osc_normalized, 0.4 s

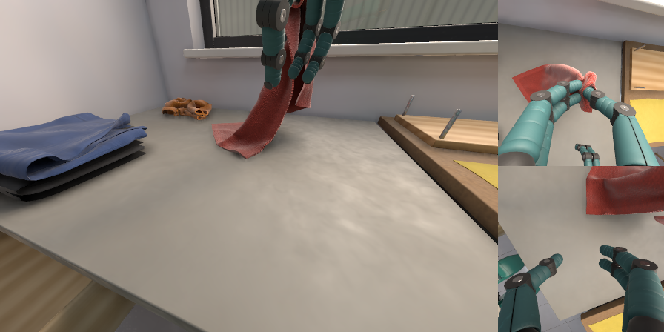R 427 32 972, 12 17 -98, 90 -43 4, 54, tips 0 -36 145, 12 35 147, -12 35 147. L 638 35 1100, 40 -19 -90, -9 -98 17, 0, tips 0 11 146, 12 -6 146, -12 -6 147. Base. Head 14 32. Camera 189 22 978, 83 21 -52, 25 -97 0

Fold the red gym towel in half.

[0.077, 0.254, -0.076, 0.039, 0.077, -0.286, 0.13, 0.000, 0.000, 0.000, 0.000, 0.000, 0.000, 0.000, 0.000, 0.000, 0.074, -0.101, 0.003, -0.032, -0.014, 0.072, 1.00, 0.000, 0.000, 0.000, 0.000, 0.000, 0.000, 0.000, 0.000, 0.000, 0.000, 0.000, 0.000, 0.000, 0.000]
